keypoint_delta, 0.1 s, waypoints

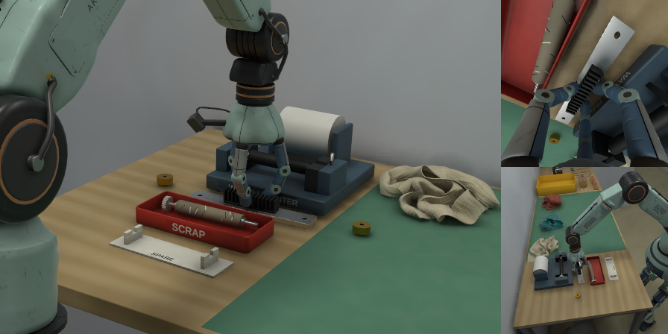R 19 487 1233, 0 100 -2, 45 2 89, 24, tips 0 -18 149, 17 12 147, -18 13 147. Base. Camera 519, 1 34 94, 100 -4 0

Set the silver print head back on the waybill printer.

R500491500507501514494501488t500512495i496494497m503494499 B500500500
